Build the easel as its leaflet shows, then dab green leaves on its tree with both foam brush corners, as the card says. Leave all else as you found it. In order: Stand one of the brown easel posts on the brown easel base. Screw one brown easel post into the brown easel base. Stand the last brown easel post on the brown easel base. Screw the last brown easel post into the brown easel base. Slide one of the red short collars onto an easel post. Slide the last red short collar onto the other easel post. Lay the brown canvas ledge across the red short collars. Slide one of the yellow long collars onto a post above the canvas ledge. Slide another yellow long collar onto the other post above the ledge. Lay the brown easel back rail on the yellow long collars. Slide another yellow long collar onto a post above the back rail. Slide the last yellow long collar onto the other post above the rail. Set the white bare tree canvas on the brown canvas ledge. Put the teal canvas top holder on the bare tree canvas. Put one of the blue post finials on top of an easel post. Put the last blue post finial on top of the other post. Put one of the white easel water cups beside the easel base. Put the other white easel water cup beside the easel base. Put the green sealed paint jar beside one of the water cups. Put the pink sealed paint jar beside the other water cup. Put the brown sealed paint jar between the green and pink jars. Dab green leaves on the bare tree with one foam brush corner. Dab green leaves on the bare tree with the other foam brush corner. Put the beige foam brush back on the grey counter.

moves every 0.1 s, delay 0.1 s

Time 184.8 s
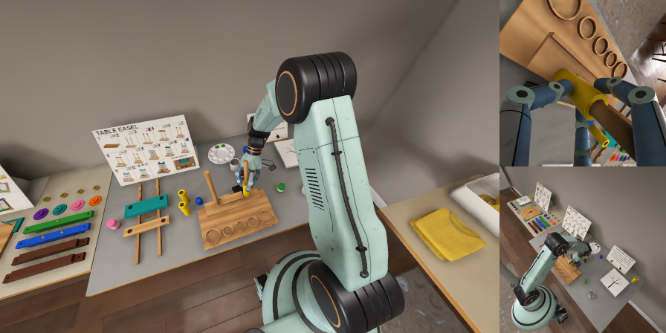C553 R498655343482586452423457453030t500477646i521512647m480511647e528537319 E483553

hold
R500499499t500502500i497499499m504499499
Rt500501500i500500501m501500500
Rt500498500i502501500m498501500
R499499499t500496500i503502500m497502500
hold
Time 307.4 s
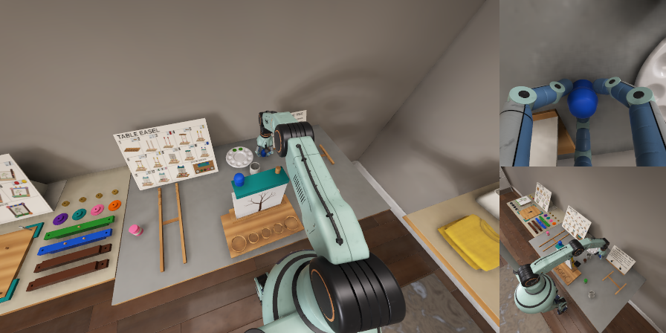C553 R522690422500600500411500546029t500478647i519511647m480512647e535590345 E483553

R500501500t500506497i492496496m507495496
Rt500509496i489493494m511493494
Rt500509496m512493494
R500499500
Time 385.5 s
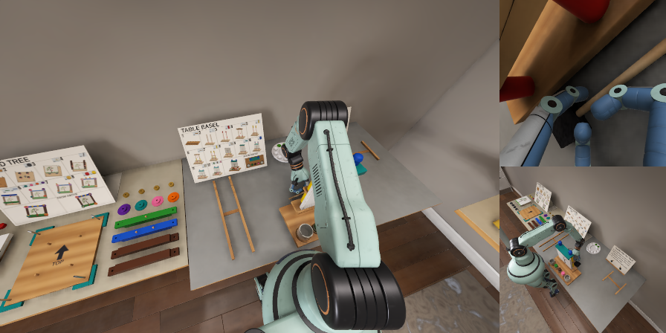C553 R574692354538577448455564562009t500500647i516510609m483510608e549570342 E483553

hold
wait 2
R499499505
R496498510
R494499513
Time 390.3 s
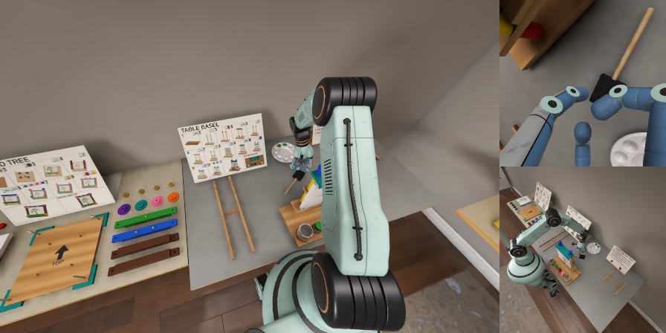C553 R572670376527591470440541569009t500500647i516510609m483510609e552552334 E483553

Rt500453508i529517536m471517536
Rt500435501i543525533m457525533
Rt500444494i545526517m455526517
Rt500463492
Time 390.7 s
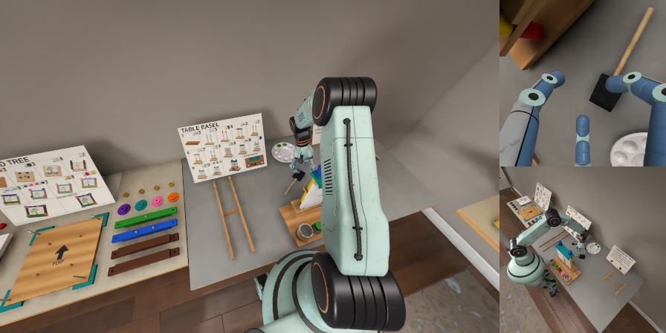C553 R572670376527591470440541569078t500455655i541524644m458524644e552552334 E483553

Rt500483494i514508498
Rm496502499
hold
R499497499501499501500t500512500i490494500m510494500
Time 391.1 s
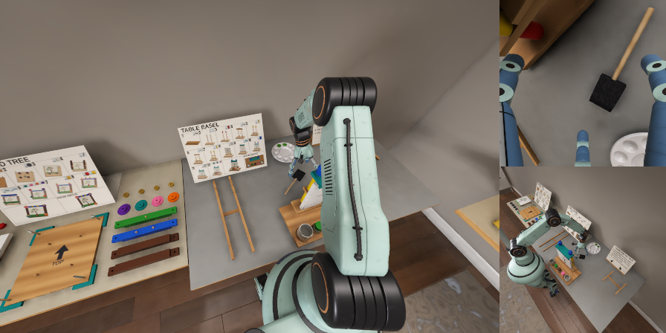C553 R572670376527591470440541569142t500418647i570541647m429541647e552552334 E483553

R497493497504498504500t500513500
R491494493507496507500t500512500i491494500m509495500
R482501489510494510500t500507499i491495499m508495499
R476512487512492513500t500505500i491495500m509495500
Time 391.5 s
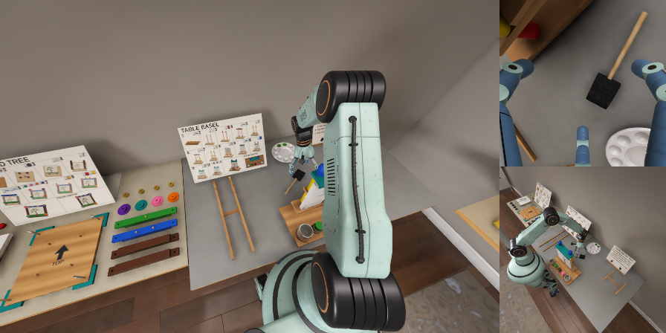C553 R571668375524594474437535569125t500430647i561535647m439535647e552546330 E483553

R475523486513491515500t500505500i490495500m509495500
R479527489512492514500t500506500i490494500m509495500
R487524493508494511500t500507500i490494500m509495500
R494516497505497506500t500508500i490494500m509495500
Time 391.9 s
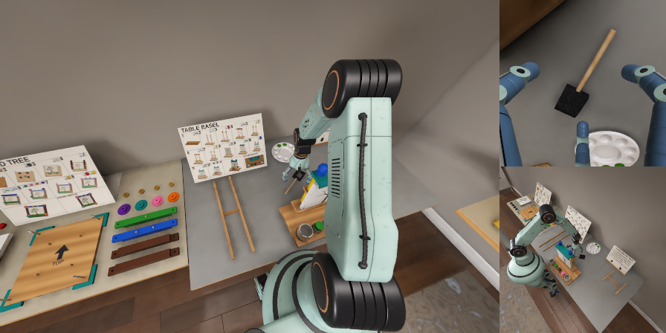C553 R560677370505600496423507563102t500438647i549529647m450529647e552541327 E483553

R499507499t500508500i490494497m510494499
R500502499t500508500i490494493m510494496
Rt500508500i490494489m510494491
R500500500t500509499i490494489m511493487
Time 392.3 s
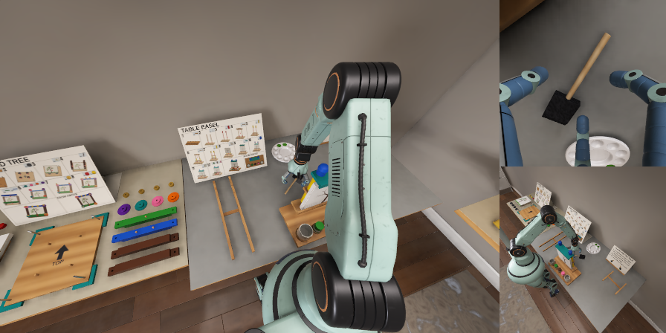C553 R558681369501600500421500561080t500446647i538522645m460523647e553543328 E483553

Rt500512493i490494492m510494489
Rt500512490i491495496m509495494
Rt500512488i493496499m508496498
Rt500511492m505498500
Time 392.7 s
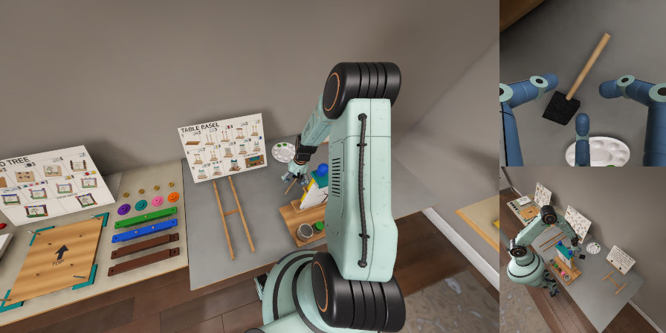C553 R558681369500600500421500562047t500462641i524514633m474514633e553543328 E483553

Rt500508496m503498500
Rt500506499
Rt500495501i499499499m501499499
R501504500t500504500i500500499m501500500
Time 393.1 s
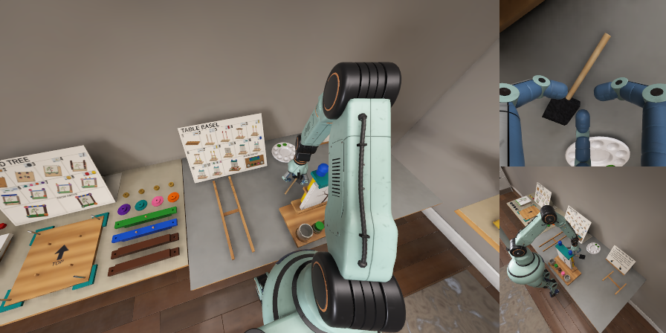C553 R558681369500600500421500562033t500473633i520511633m480512633e553543328 E483553

R502510501500499501500i500501500
R502515501t500506499i500501501
R501518500
R500517500
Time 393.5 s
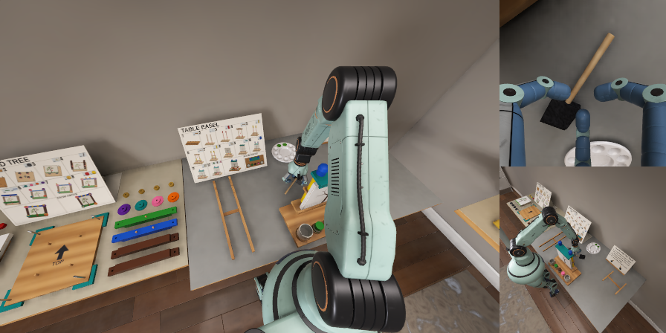C553 R559684370500600500421500561030t500476633i520512632m480512632e554546330 E483553

R499514500
R500508500
R500503500
hold
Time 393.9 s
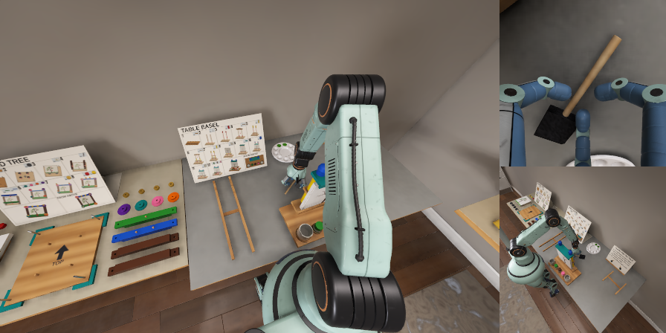C553 R559691370500600500421500561030t500477633i520512633m480512633e554550333 E483553

hold
hold
R500502500
R500504500
R500505500
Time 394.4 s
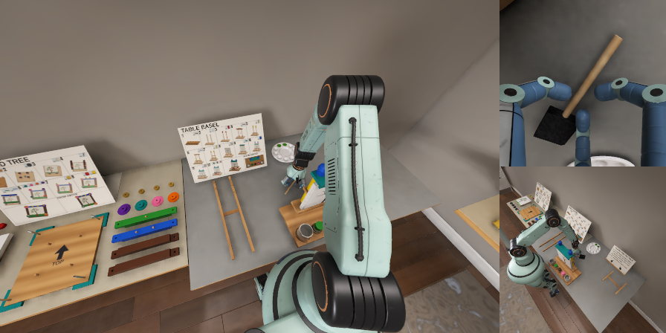C553 R559692370500600500421500561030t500477633i520512633m480512633e554551333 E483553

R500506500
R500506500
R500505500
R500505500
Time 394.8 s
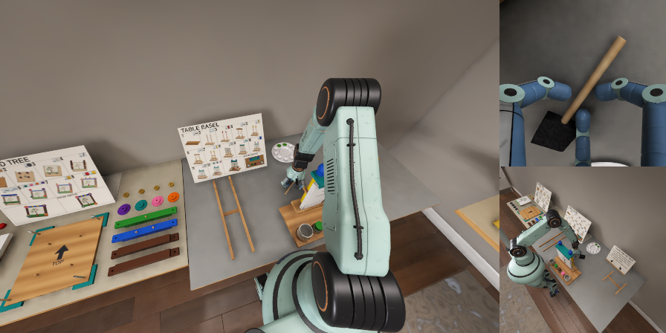C553 R559694370500600500421500561030t500477633i520512633m480512633e555553334 E483553

R500506500
hold
R500500500
Ri501500500
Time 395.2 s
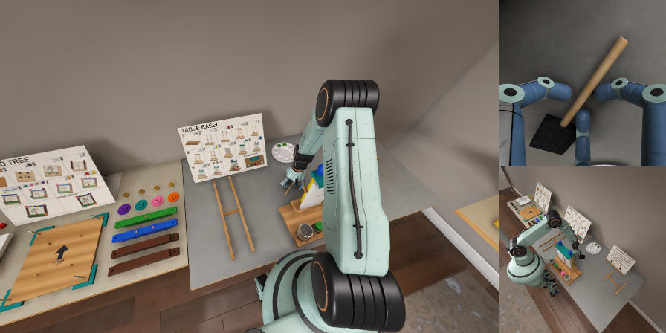C553 R559695370500600500421500561030t500477632i519512633m480512632e555554335 E483553

Rm499500500
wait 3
Rt500505500i496498500m504498500
R500501500
Ri496498500m504498500
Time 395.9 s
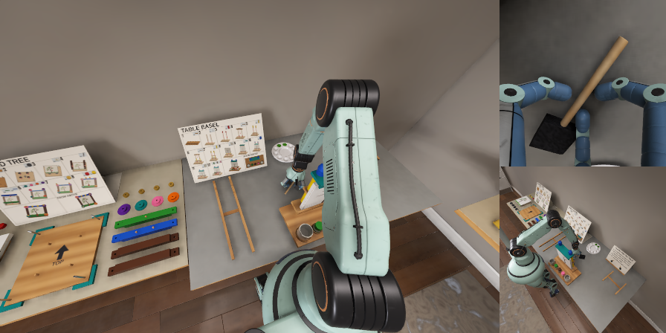C553 R558695370500600500421500561030t500477633i520512632m480512632e555553335 E483553

Rt500503500i496497500m504498500
Rt500503500i496497500m504498500
Rt500503500i496497500m504498500
Rt500504500i496498500m504497500
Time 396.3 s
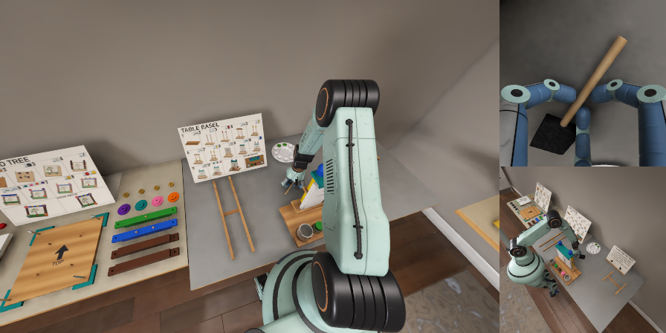C553 R558695370500600500421500561018t500483632i515508632m485509632e555554335 E483553

R500501500t500499500i496498500m504497500
Ri501500500m504497500
Rm504497500
Ri502501500m504497500
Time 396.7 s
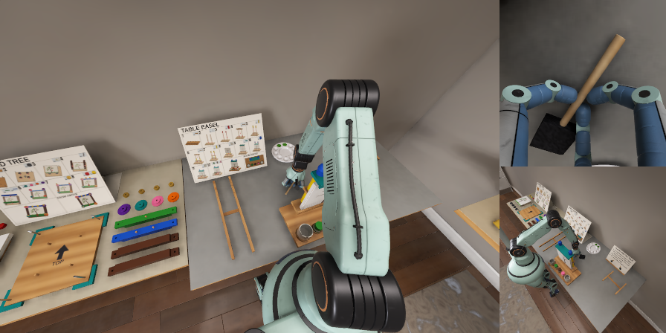C553 R558695370500600500421500561012t500484633i511507633m489507633e555553335 E483553

Rm504497500
Rt500502499i497499499m501499499
Rt500505498i494497497m503498497
Rm503497496
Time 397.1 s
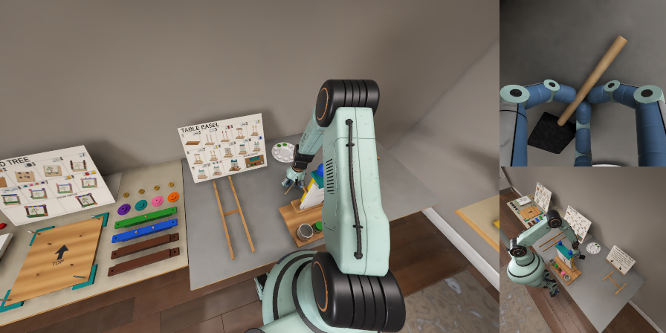C553 R558695370500600500421500561011t500483632i513507632m493505633e555553335 E483553

Rt500505498i496497497
Ri498497499m502496498
R500500500t500505498i498497499m503495498
R500497500t500507496i496496497m505494496
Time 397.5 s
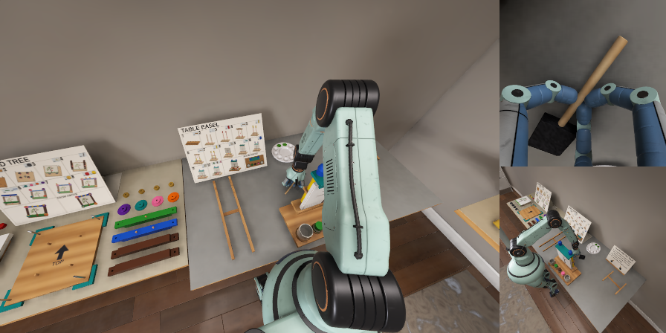C553 R559695370500600500421500561007t500484632i509506630m494505631e555554335 E483553

R500492500
R500486500t500508495i495495496m506494495
R500483500i496495497
R500483500t500508496m505493496
